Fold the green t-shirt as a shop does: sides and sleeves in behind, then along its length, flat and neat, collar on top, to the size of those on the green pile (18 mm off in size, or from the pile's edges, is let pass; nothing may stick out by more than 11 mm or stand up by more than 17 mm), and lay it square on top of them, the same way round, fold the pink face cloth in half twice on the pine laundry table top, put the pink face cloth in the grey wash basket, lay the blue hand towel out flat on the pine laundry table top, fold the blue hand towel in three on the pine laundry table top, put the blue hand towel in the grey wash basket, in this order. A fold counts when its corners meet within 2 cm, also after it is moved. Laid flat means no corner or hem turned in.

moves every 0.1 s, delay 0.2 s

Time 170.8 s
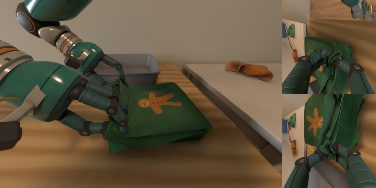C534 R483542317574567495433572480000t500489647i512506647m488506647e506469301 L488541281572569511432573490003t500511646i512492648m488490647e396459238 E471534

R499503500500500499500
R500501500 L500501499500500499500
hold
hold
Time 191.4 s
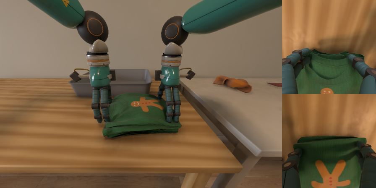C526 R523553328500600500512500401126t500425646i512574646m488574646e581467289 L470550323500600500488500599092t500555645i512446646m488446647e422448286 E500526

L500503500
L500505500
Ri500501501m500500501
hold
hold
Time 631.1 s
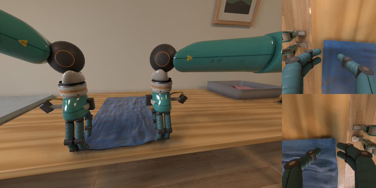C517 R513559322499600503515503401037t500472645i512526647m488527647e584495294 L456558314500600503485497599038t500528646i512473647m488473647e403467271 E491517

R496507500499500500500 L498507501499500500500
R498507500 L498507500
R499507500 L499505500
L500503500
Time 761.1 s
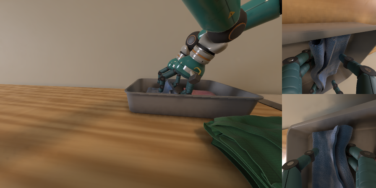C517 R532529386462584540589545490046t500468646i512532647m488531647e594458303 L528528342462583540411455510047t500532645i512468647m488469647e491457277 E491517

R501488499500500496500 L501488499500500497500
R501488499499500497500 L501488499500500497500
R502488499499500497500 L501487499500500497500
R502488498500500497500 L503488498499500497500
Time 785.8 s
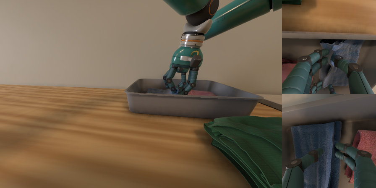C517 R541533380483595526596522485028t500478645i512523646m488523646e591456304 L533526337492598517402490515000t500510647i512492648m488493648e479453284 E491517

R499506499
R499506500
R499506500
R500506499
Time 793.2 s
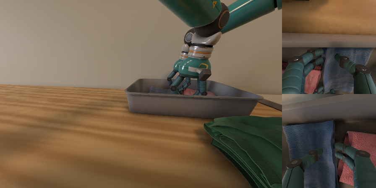C517 R547534380488596525598516485026t500478645i512522646m488521646e591456304 L540533336494598520402491515026t500522645i512479647m488479646e485459282 E491517

R502496499 L503496500
R502495499 L503494500
R502493500 L502493499
R502491500 L502492500
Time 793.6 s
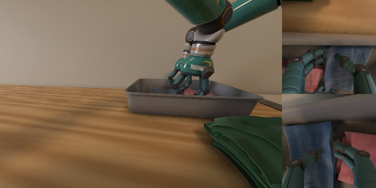C517 R549532380488596525598516485026t500478645i512522646m488521646e592455303 L542530336494598520402491515026t500522645i512479647m488479646e486459281 E491517

R501490499 L501490501
R500490499 L500489500
R500489500 L499489500
R499488500 L499489500
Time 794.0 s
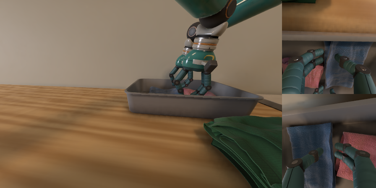C517 R549528380488596525598516485026t500478645i512522646m488521646e593453302 L542526336494598520402491515026t500522645i512479647m488479646e486457281 E491517

R499489500 L499488500
R498489500 L499488500
R498488500 L498489500
R498488500 L498489500
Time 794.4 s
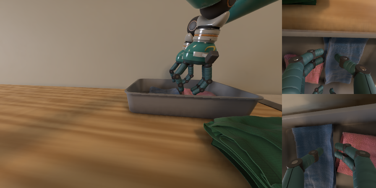C517 R548522380488596525598516485026t500478645i512522646m488521646e593451302 L542521336494598520402491515026t500522645i512479647m488479646e485453281 E491517

R498489500 L498488500
R498489500 L498488499
R498488499 L497488499
R498490499 L498491500
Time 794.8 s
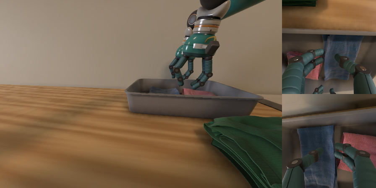C517 R547517380488596525598516485026t500478645i512522646m488521646e593449302 L541515336494598520402491515026t500522645i512479647m488479646e484450281 E491517

R498495500e497495501 L499495500
L500499500
R500500500
hold
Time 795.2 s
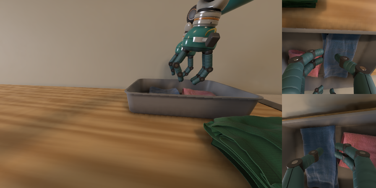C517 R547515380488596525598516485026t500478645i512522646m488521646e592447301 L540513336494598520402491515026t500522645i512479647m488479646e483448281 E491517

L499500500
L498501500499500498500
L496502500498500497500
L494503500497500496500
L495504500497500494500
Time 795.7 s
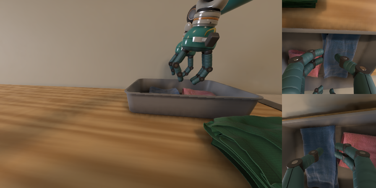C517 R547515380488596525598516485026t500478645i512522646m488521646e592447301 L539514336496598519401494515026t500522645i512479647m488479646e481448282 E491517

L495505499497500494500
L495508498497500494500
L496510499496500494500
L497510499496500494500
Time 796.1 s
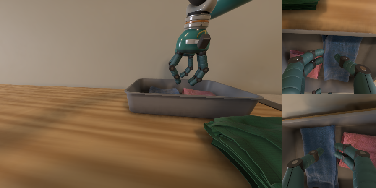C517 R547515380488596525598516485026t500478645i512522646m488521646e592447301 L537516335505599515401503515026t500522645i512479647m488479646e473447285 E491517

L498511498497500494500
L498512498497500494500
L498513498497500495500
L500514498498500497500
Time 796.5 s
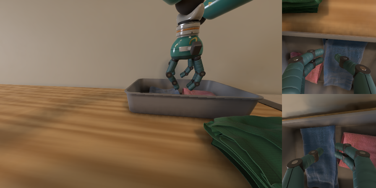C517 R547515380488596525598516485026t500478645i512522646m488521646e592447301 L537520335513599510402511515026t500522645i512479647m488479646e467450288 E491517

L501516498
L502516497
L502513498
L502508499
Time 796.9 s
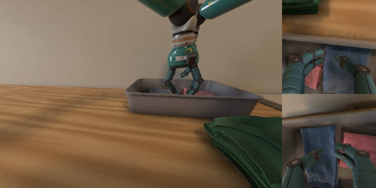C517 R547515380488596525598516485026t500478645i512522646m488521646e592447301 L537527334517598508402515515026t500522645i512479647m488479646e466454289 E491517

L502504499
L503502499
L505502499
L507502499
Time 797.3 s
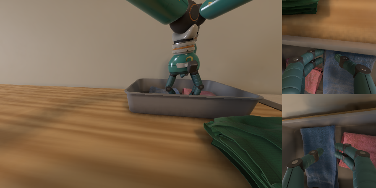C517 R547515380488596525598516485026t500478645i512522646m488521646e592447301 L538530333517598508402515515026t500522645i512479647m488479646e467455289 E491517

L507503499
L507503499
L508503499
L508503499
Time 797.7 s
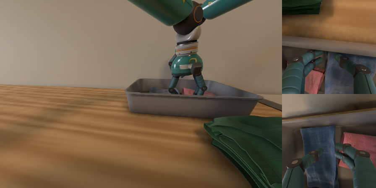C517 R547515380488596525598516485026t500478645i512522646m488521646e592447301 L541531333517598508402515514026t500522645i512479647m488479646e470457288 E491517

L508504499
L507504499
L506505499
L506506499
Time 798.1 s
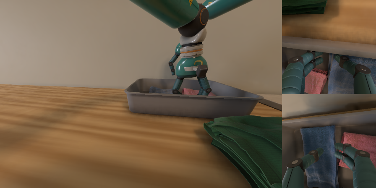C517 R547515380488596525598516485026t500478645i512522646m488521646e592447301 L544533332517598508402515514026t500522645i512479647m488479646e474459287 E491517

L505507499
L504507499
L503506500
L502505500
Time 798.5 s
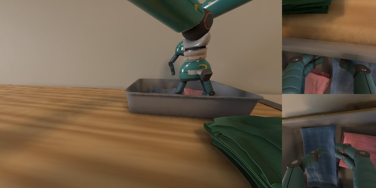C517 R547515380488596525598516485026t500478645i512522646m488521646e592447301 L546536332516598508402515514026t500522645i512479647m488479646e477461286 E491517

L501505500
hold
hold
hold
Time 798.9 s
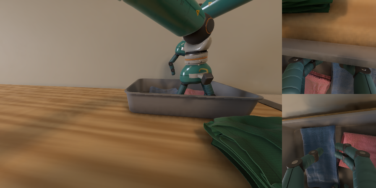C517 R547515380488596525598516485026t500478645i512522646m488521646e592447301 L547538332516598508402515514026t500522645i512479647m488479646e477463286 E491517

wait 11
L501499500
L501496500
L501492500t500501500
L500490500
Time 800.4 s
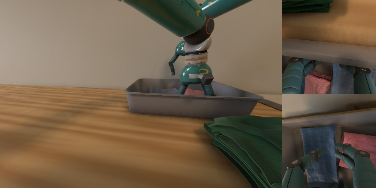C517 R547515380488596525598516485026t500478645i512522646m488521646e592447301 L547537332516598508402515514026t500522645i512479647m488479646e478462286 E491517

L500488500
L500488500t500499500
L500488500t500499500
L500488501
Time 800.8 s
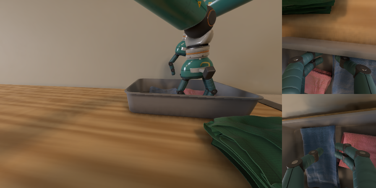C517 R547515380488596525598516485026t500478645i512522646m488521646e592447301 L547532332517598508402515514027t500523645i512479647m488479646e477459286 E491517

L500488501
L499489501
L499489501
L499489501
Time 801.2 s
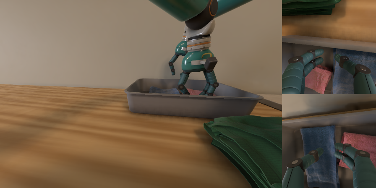C517 R547515380488596525598516485026t500478645i512522646m488521646e592447301 L547526332517598508402515514026t500522645i512479647m488479646e477457286 E491517

L499491501
L499494501
hold
L500499500
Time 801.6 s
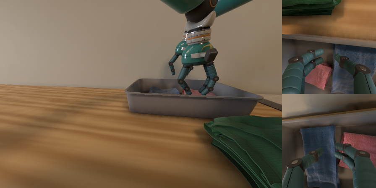C517 R547515380488596525598516485026t500478645i512522646m488521646e592447301 L547523332517598508402515514026t500522645i512479647m488479646e476455286 E491517

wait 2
R499500501t500491500i500508500m500509500 L499500500
R497500503t500482500i500517500m500518500 L498500501500500501500
R495501505t500475500i500524500m500525500 L496500501
R494501506t500473500i500528500m500528500 L496500501501500502500
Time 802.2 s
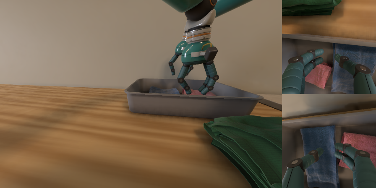C517 R546515380488596525598516485039t500471645i512527647m488527646e591447302 L546523333516598508402515514026t500522645i512479647m488479646e476454286 E491517

R493501507t500480500i500521500m500521500 L494500502501500503500
R492502508 L494501501500500503500
R491503508 L493501501500500503500
R491504508t500498500 L493501501501500504500
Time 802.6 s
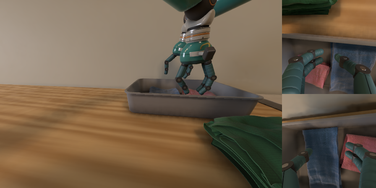C517 R544515383488596525598516485089t500446646i512553647m488553647e587448304 L544523333513599509402512515026t500522645i512479647m488479646e476454286 E491517

R492504508 L494501501501500504500
R493504508 L495502501501500503500
R494504507501500500500 L495502501501500503500
R494505507 L495501501500500504500
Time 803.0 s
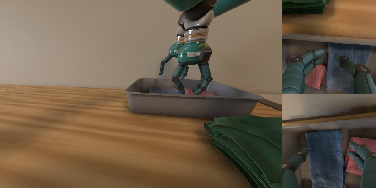C517 R540517386488596525598516485095t500443646i512555647m488555647e581451306 L541523333508599509401506515026t500522645i512479647m488479646e476453285 E491517

R495506506 L496502501500500504500
R497506505 L497503501501500503500
R498506505 L497503500501500503500
R498506505501500500500 L497502500500500504500
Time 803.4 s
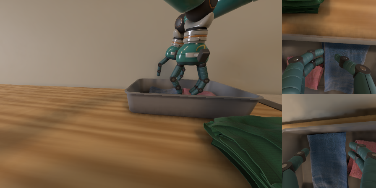C517 R538519389488596525598516485095t500443646i512555647m488555647e578453308 L539524334503599510401501515026t500522645i512479647m488479646e478454285 E491517

R499507504 L498502500500500504500
R500508503 L499503500501500503500
R500509504 L498504500501500503500
R499510504 L498504501
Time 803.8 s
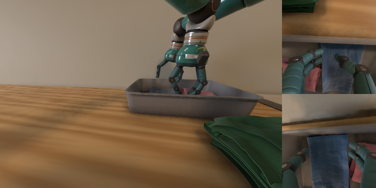C517 R537522391488596526598516486095t500443646i512555647m488555647e576456309 L538525334497599511401496515026t500522645i512479647m488479646e480455284 E491517

R499510503 L499507500500500501500
R500510502 L500509499
R500510502 L500509499
R501508502 L500508499
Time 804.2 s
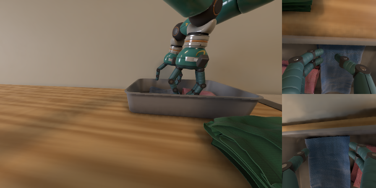C517 R537527392488596526598516486095t500443646i512555647m488555647e574459310 L537528334495599511401493515026t500522645i512479647m488479646e481457284 E491517

R500506501 L500506499
R500504500 L500504500
R500503500 L500503500
R500503500 L500503500
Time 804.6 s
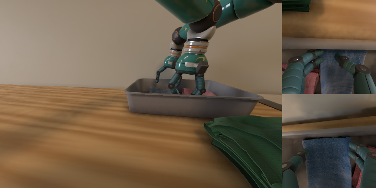C517 R537530393488596526598516485095t500443646i512555647m488555647e573461310 L537531334495599511401493515026t500522645i512479647m488479646e481458284 E491517

R500504500 L501504500
R500505500 L501505500
R501505500 L501506500
R501505500 L502506500
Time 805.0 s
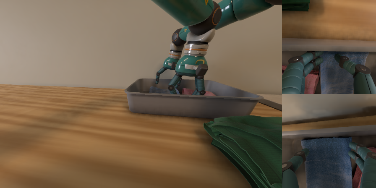C517 R537531393488596526598516485095t500443646i512555647m488555647e573462310 L538532334495599511401493515026t500522645i512479647m488479646e482459284 E491517

R501506500 L502506499
R501506500 L502506499
R501505500 L502506500
R501505500 L502506500
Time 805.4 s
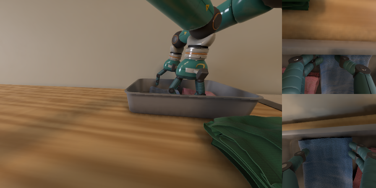C517 R537534393488596526598516486095t500443646i512555647m488555647e573463310 L538535333495599511401493515026t500522645i512479647m488479646e483461283 E491517

R501505500 L502506500
R501505500 L502505500
R500504500 L502504500
R500503500 L501504499
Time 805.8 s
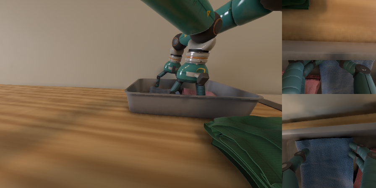C517 R538536393488596526598516486095t500443646i512555647m488555647e574464310 L539538333495599511401493515025t500522645i512480646m488479646e484464283 E491517

hold
L500502500i500498501m500500501
hold
hold
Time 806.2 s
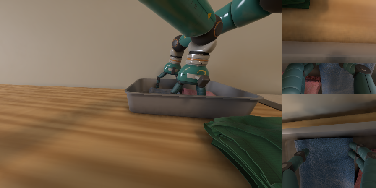C517 R538537393488596526598516486095t500443646i512556647m488556647e573464310 L540538333495599511401493515025t500522645i512480646m488480647e485464282 E491517

hold
Lm500499500
Li500497501
hold
Lt500501500m500498500
hold
Li500496501m500498501
hold
hold
hold
hold
Li500496502
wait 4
Lt500500501i500495501
hold
hold
hold
R500498500 L500499500
R500495500 L500496500t500500499
R500491500 L501492500
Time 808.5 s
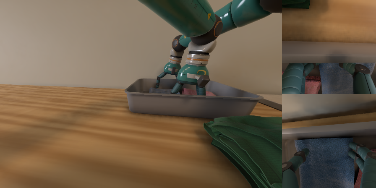C517 R538537393488596526598516486095t500443646i512555647m488556647e574464310 L539538333495599511401493515026t500522646i512479647m488479647e485464282 E491517

R500488500 L501488500m500499500
R500486499500500499500 L500486500i500499500m500500499
R500485498 L499485500501500499500i500503499m500501499
R500485498501501499500 L499485500501500498500
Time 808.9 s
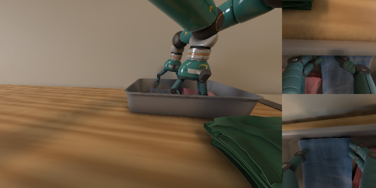C517 R538532393489596526598516486095t500443646i512555647m488556647e574461310 L540533333495599511401493515028t500522645i512475648m488478647e484461282 E491517

R501485497501501499500 L499484501501500498500i500503499
R500485495500500499500 L500485500
R500486493500500499500 L499485501501500498500i500501500
R500486492501500498500 L499485501
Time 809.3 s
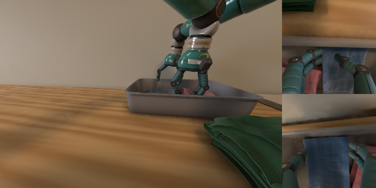C517 R538525391490596527598514485095t500443646i512555647m488556647e576457309 L539527334497599513401495515026t500522645i512478647m488479646e481455284 E491517

R500486492e506484496 L498485502501500498500
R501487491500500499500 L499486501e496488499
R500487489500500499500 L498485502501500499500
R500487489500500499500 L499486502501500499500
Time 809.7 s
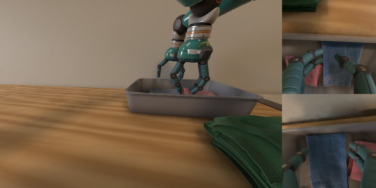C517 R538518387493596528598512485095t500443646i512555647m488556647e580450307 L539519334500599515401498515026t500522645i512479647m488479646e478450284 E491517

R500490490500500499500 L499488501500500498500
R501493492 L498491501
R500495494500500499500 L499494501
hold
